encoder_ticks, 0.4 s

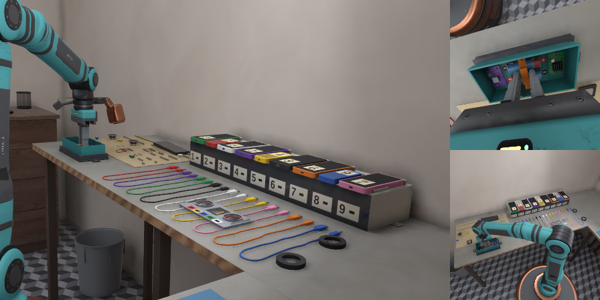R joints -68 1 111 0 68 46, 279 542 40, 0 0 -100, -37 93 0, 19. Camera 289 -1099 360, 29 94 -20, 96 -29 5
1274,2061,3312,2050,2819,2576,19

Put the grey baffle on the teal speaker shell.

1288,2035,3294,2048,2861,2536,19
